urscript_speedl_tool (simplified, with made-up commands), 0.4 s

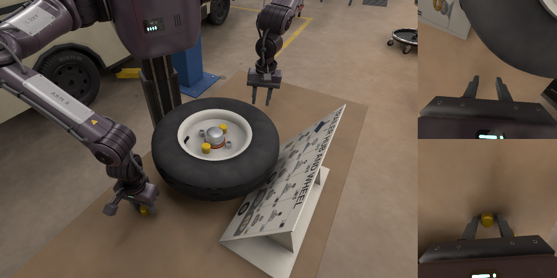R -220 645 351, 0 100 0, -95 0 30, 44. L 173 518 708, 0 100 -1, -97 0 24, 38. Base. Camera 664, -3 71 71, 100 4 0

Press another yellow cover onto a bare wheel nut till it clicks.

right: speedl(in_tool([0.000, 0.000, 0.000, 0.00, 0.00, 0.00]), a=5)
right: rq_move(219)
left: speedl(in_tool([0.000, 0.000, 0.000, 0.00, 0.00, 0.00]), a=5)
left: rq_move(166)
set_base([0.000, 0.000, 0.000])
